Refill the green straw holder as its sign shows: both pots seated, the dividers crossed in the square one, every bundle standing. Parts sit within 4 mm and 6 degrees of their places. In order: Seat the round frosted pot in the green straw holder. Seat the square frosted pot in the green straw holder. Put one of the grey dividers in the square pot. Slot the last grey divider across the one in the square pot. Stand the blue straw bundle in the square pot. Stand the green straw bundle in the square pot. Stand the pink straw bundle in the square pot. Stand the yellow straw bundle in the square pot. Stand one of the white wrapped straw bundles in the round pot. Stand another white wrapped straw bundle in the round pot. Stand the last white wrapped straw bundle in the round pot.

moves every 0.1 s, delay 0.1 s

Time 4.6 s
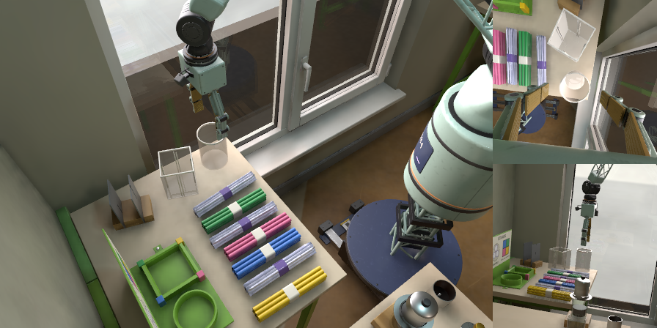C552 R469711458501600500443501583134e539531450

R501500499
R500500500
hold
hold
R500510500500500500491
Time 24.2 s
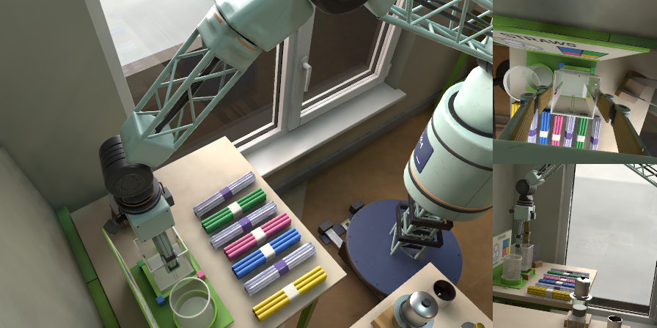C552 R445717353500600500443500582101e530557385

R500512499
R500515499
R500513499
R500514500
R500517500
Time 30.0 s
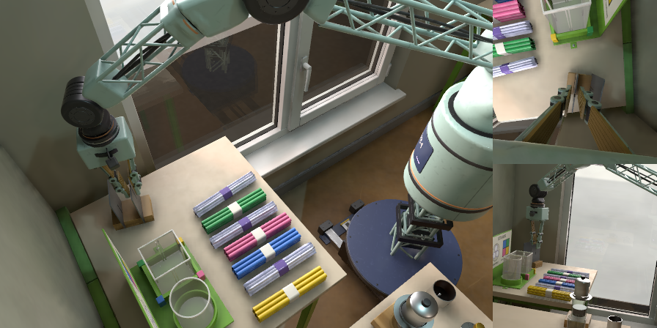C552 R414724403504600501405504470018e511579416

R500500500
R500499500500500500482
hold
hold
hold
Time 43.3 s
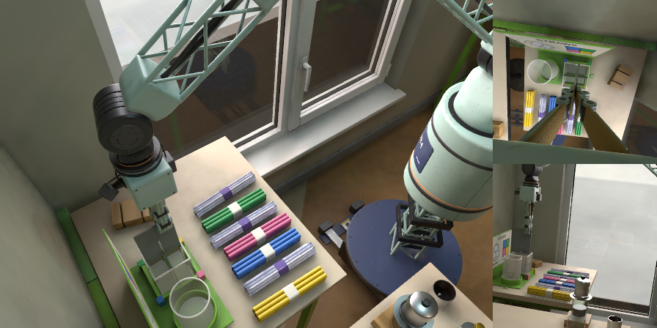C552 R450691357500600500444500583002e540539391

R500516500
R500522500
R500528500
R500532500
R500532500
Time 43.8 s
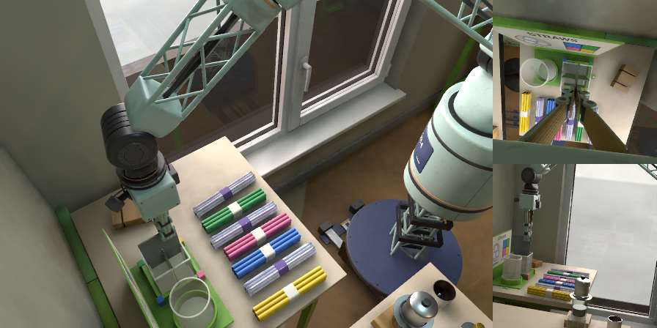C552 R450703356500600500443500583002e537544389

R500532500
R500531500
R500528500
R500523500
R500518500
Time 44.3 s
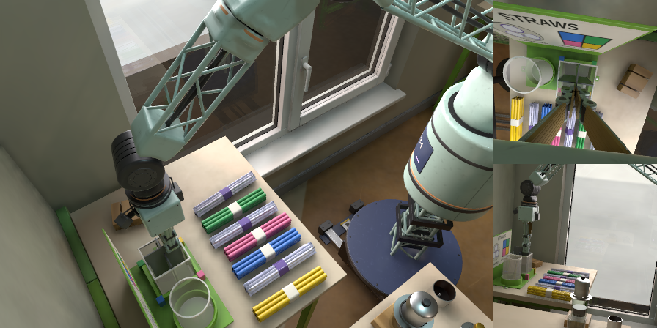C552 R450718356500600500443500583002e531553387

R500513500
hold
hold
R500501500
hold
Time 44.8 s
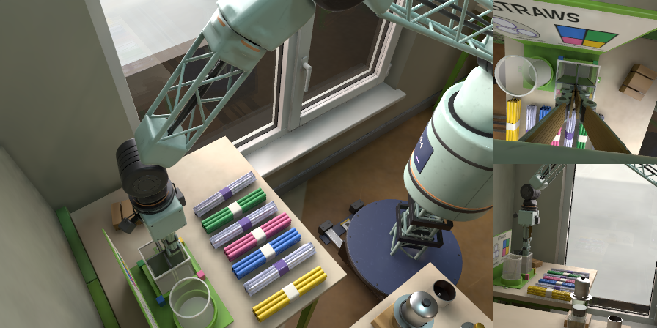C552 R450723357500600500443500583002e530556386

R500501500500500500510
hold
hold
hold
R500498500
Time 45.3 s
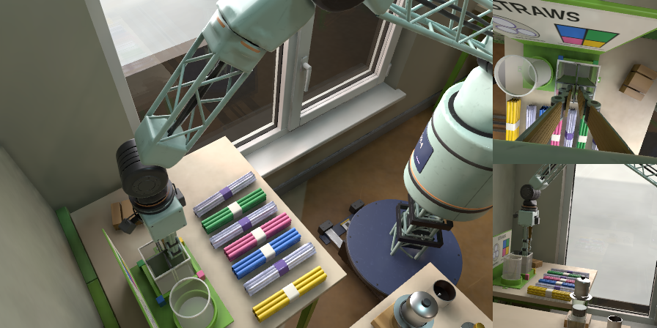C552 R450723357500600500443500582016e530556386

R500488500
R501476500
R507467499500500500503
R516468499500500499508
R532479498
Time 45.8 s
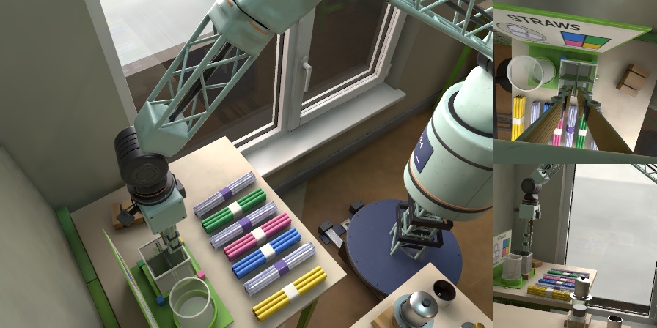C552 R452713356499600500443500583018e533550387

R547490498500500499507
R556499498
R557503498501501499506
R554511498
R550522497500500498506
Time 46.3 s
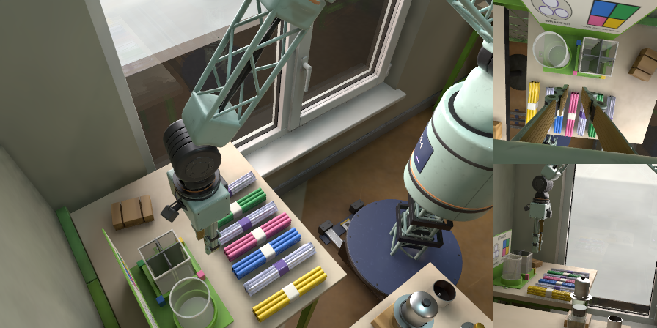C552 R479711355498600500444499583035e547533385

R540535499500500498500
R531544499500500498506
R519550499
R512549500
R505538500
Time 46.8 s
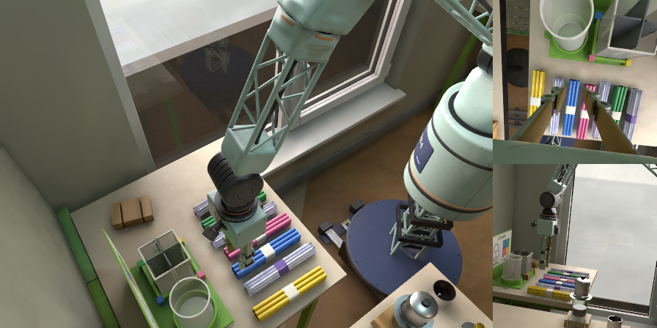C552 R494733355500600500444500583047e542543378

R502526500
R500512500
R499504500500500500503
R500500500
hold
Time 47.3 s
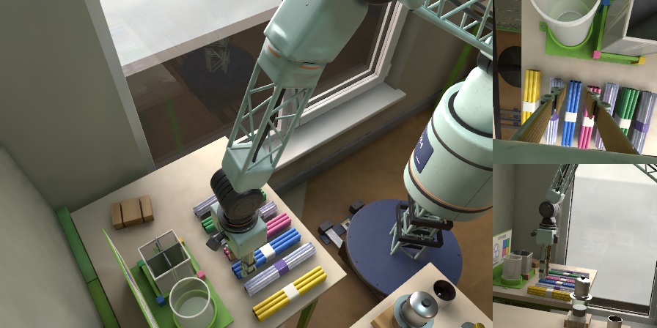C552 R494740355500600500444500583050e539548376

hold
hold
R500505500500500500495
R500511500
R500514500
R500513500
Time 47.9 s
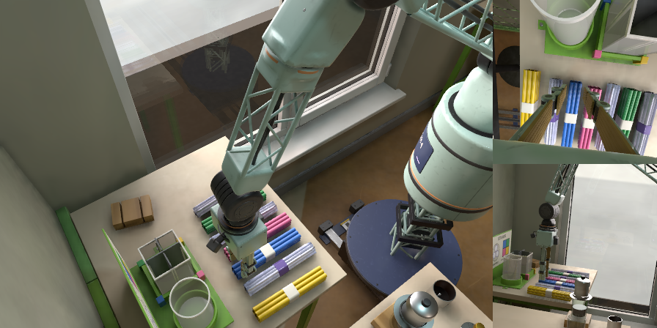C552 R494743355500600500444500583045e538550376

R500511500
R500511500
R500507500
hold
hold
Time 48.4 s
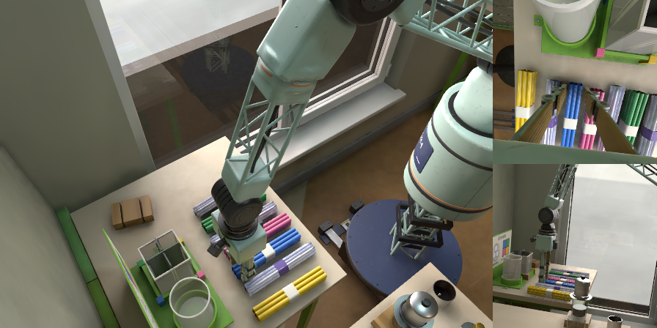C552 R494748354500600500444500583045e536554375

R500499500500501500487
hold
hold
hold
hold
hold
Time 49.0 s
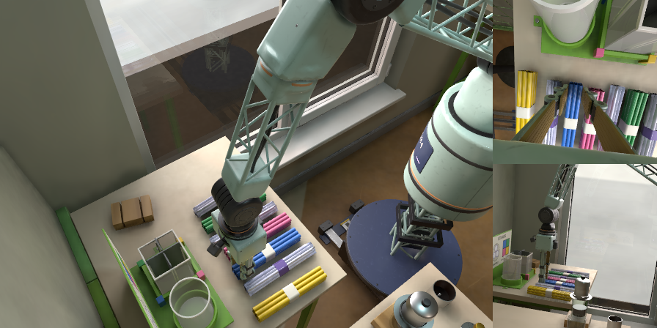C552 R494747354500600500445500583036e536554375

R500500500500500500494
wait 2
R500486500
R500472500499499501500
R501458500498499505500
R499456500496499510500
R500453500494498514500
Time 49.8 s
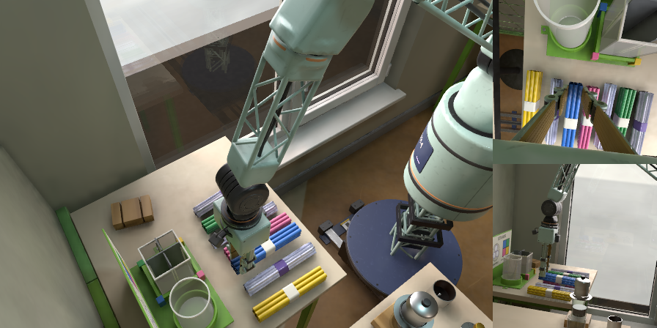C552 R494735354495600498444499583036e541546377

R499452500492497516500
R497454501491498517500
R496454502491499517500
R495453503490499517500
R495452503490499517500
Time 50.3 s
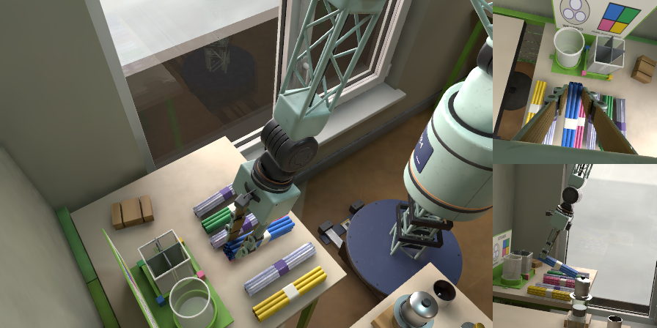C552 R493711355466592483443494582036e557523386

R493454505489499516500
R491455505489500516500
R488455507489500517500
R485455509488501517500
R482457511488501517500
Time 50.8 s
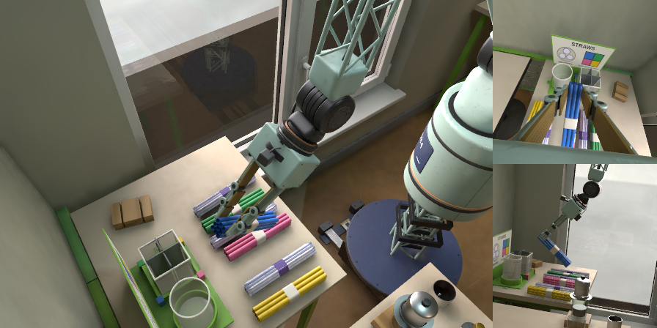C552 R489686358441574467444492582036e567511397

R478460512487502517500
R472465508487501518500
R465470502487501518500
R460479494487500518500
R458487487487499518500
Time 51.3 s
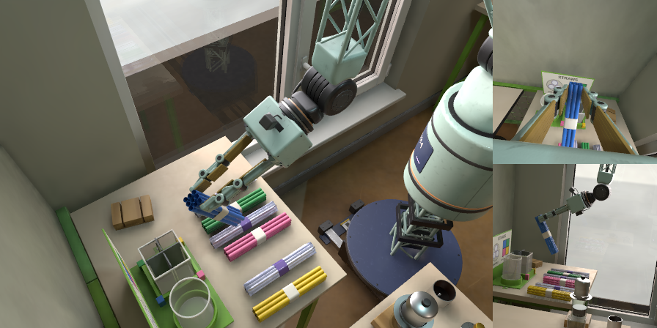C552 R475667361424547455447495585036e563511405

R456495483487498518500
R457501480486498517500
R462505479486497517500
R467508480487497516500
R475508485490498513500
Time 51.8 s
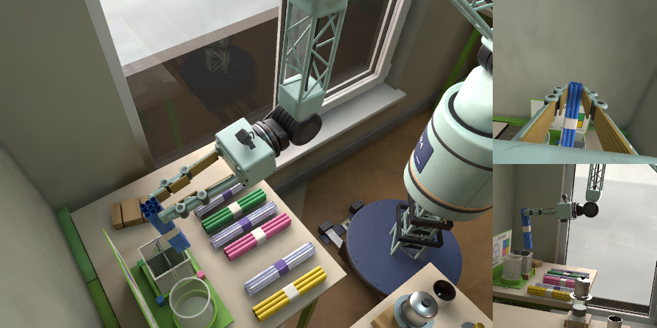C552 R455665352417514446445499583036e541533402

R483506489493498509500
R492504494496499505500
R497503498
hold
hold
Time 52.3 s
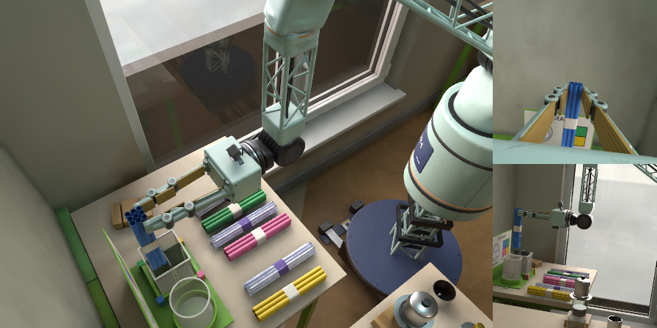C552 R450667348418500443443500582036e530549399

hold
R499509500
R499517500
R499522500
R500523500
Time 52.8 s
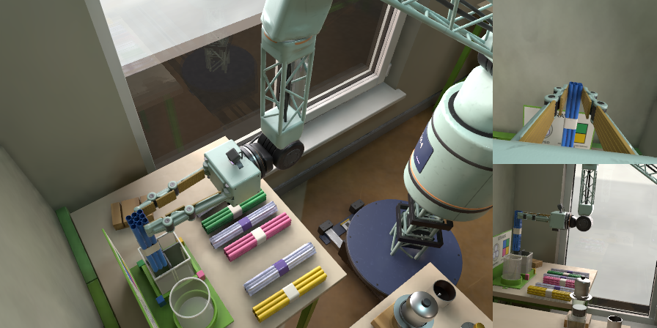C552 R449671348418500443443500582036e528552399

R501530500
R500537500
R500542500
R500543500
R500543500
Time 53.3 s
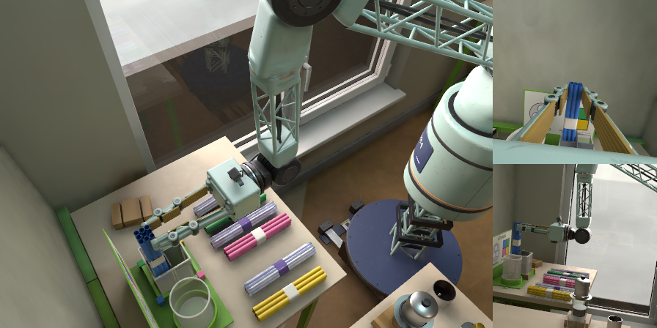C552 R449689348418500443443500582036e520568396

R500540500
R500531500
R500522500
R501514500
R501510500
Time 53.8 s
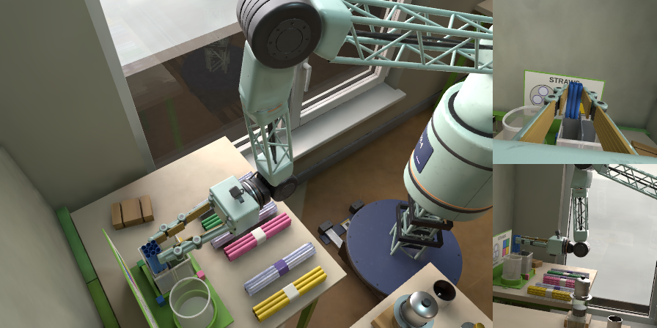C552 R449705348418500443443500582036e513587394

R500505500
hold
R500502500
hold
R500500500500500500500
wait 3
R500500500500500500513
hold
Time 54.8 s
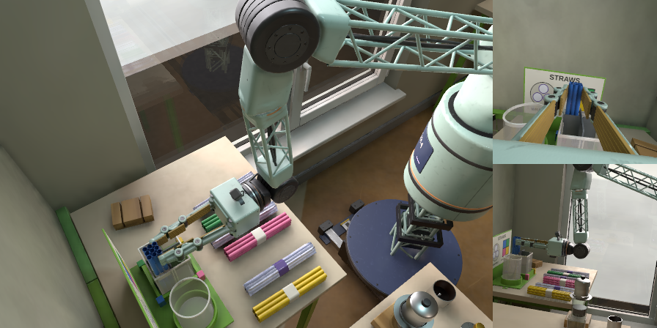C552 R449707348418500443443500582036e512589394

hold
hold
hold
R509501506
R519501513501500499500
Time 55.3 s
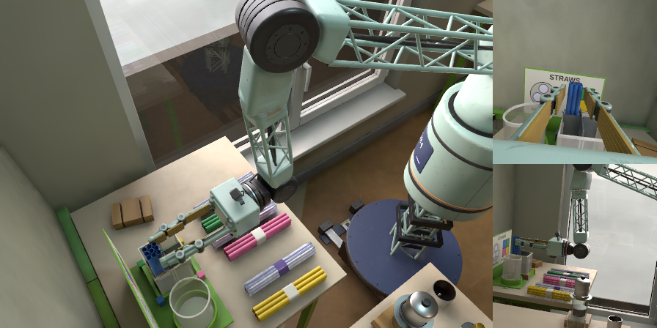C552 R449707348418500443443500582050e512589394

R523501517504500496500
R520501515508501493500
R516502513511501489500
R513504513514501487500
R510506516515502485500
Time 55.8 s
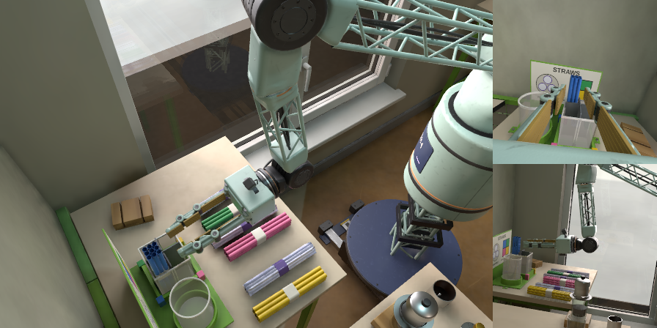C552 R460708355418516445444497583050e514580398

R509509518516502485500
R507511518516502484500
R506512519516502484500
R505511520516502484500
R505512520516502484500
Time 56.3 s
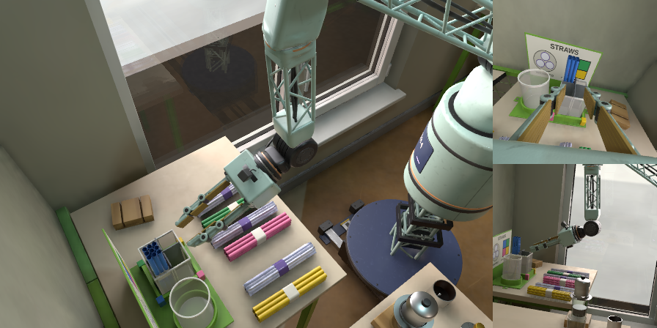C552 R464713365424547456445488583050e524557401

R505512521515502483500
R505513521515503482500
R505514522515503482500
R505514520514503482500
R505515520513503481500
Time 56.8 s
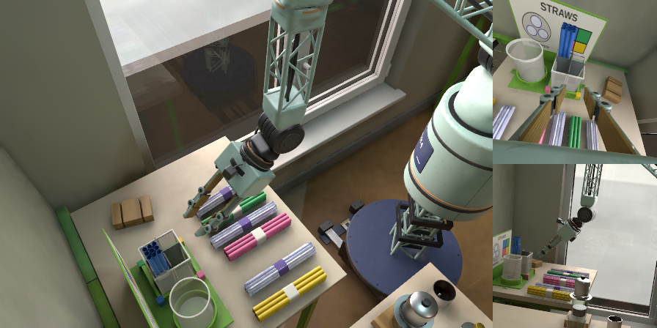C552 R466720375440575473443484581050e534541403

R505515520512503481500
R504516519511503481500
R503517518510503481500
R503519516509503480500
R503520514508503480500
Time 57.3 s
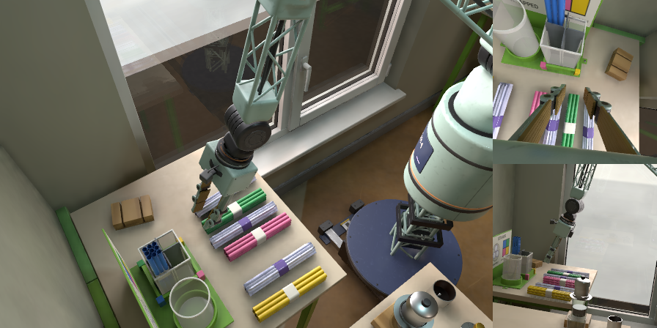C552 R469729385467594490442488581050e537538404

R502521512506502481500
R500520511505502482500
R501517505504501485500
R501513501503501489500
R501508501
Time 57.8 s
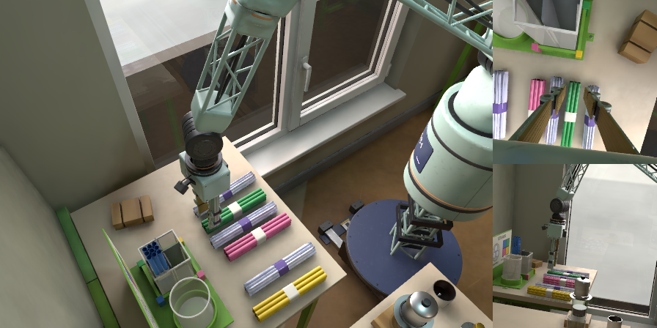C552 R470738390497600499443499582050e529549404

R500503500
R501501499500500500500
hold
hold
R500505500500500500495
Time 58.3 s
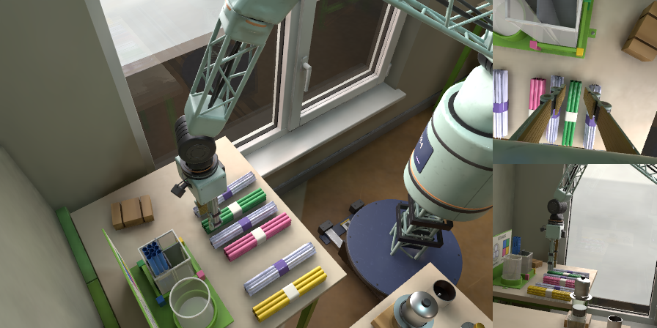C552 R470740390500600500443500582050e527552403

R500511500
R500515500
R500513500
R499511500
R500510500
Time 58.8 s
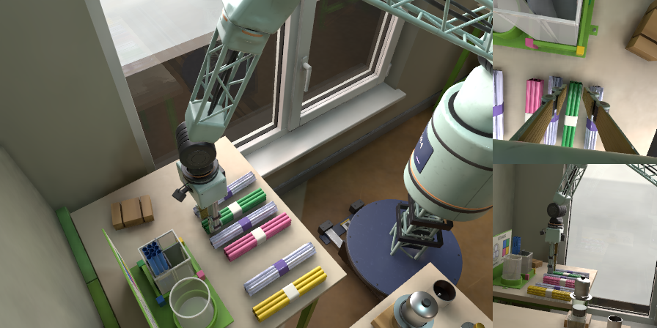C552 R470745390500600500443500582045e525556403

R500507500
hold
hold
R500500500500500501487
hold
R500500500500500500500
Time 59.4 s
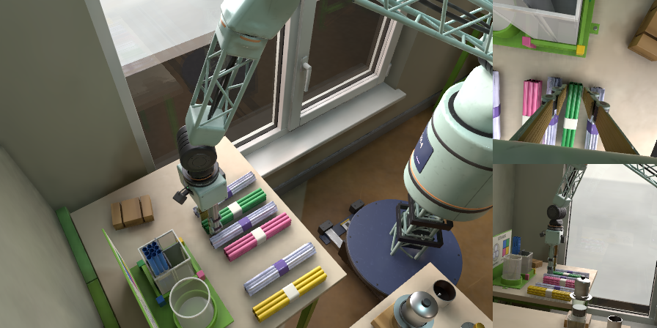C552 R470747390500600500443500582045e523558403

hold
hold
R500500500500500500494
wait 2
R500487500
R500473500500500501500
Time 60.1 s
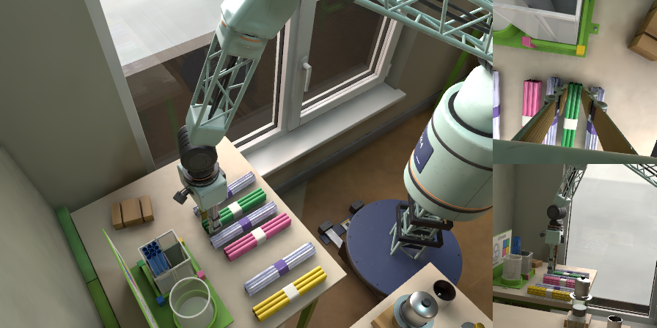C552 R470747390500600500443500582036e523558403

R500462500499500504500
R500461500498500508500
R499461499497500513500
R499460499497499516500
R498461498496499518500
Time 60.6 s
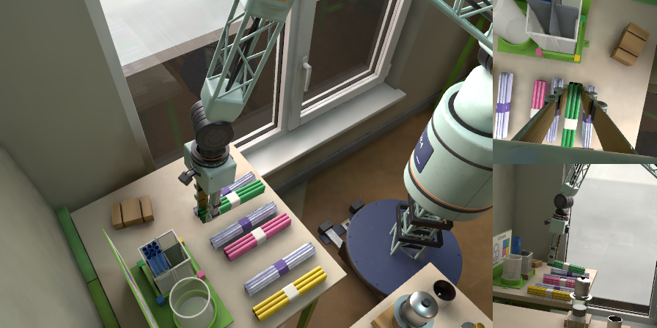C552 R470728390485599497443494582036e534542405

R497462497495500517500
R496462496493500517500
R496463494493500517500
R496463492492499517500
R494462492491499517500
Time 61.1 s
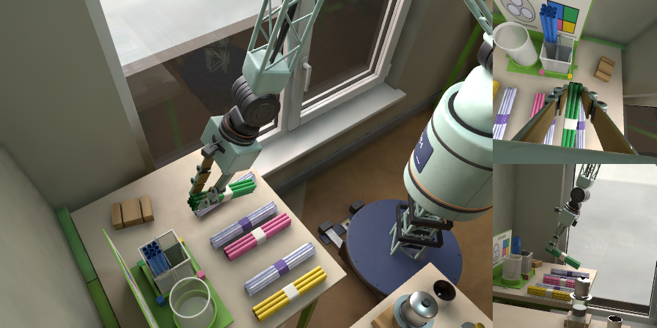C552 R468708388455588487446485583036e547525409

R492464490490499516500
R491466488489499516500
R489467487489498516500
R487468486488498516500
R486470484488498516500
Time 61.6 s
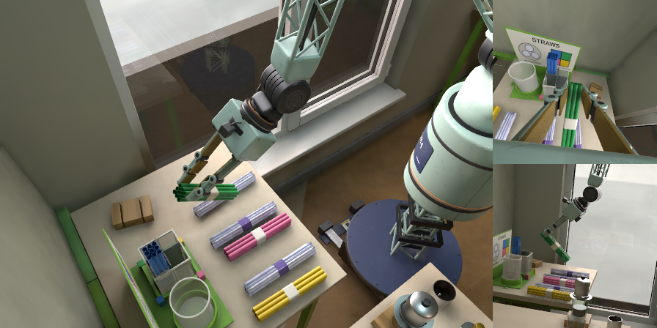C552 R464689382433569472449484585036e553518412

R485472482487497516500
R483474481487497516500
R482476480486497515500
R482479480486497515500
R481480480486496516500
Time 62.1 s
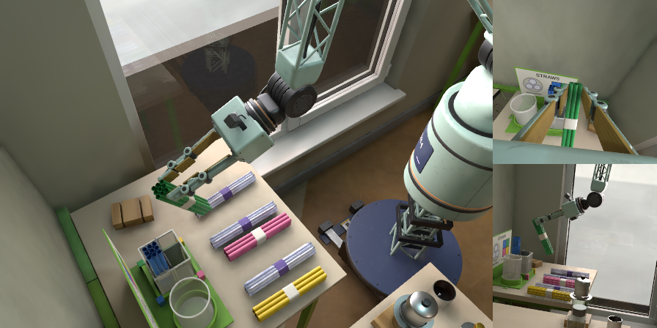C552 R456675372420543458450490586036e549522413

R480483480485496515500
R478486480485496515500
R477491481486496514500
R479496483487496514500
R483500487490496511500
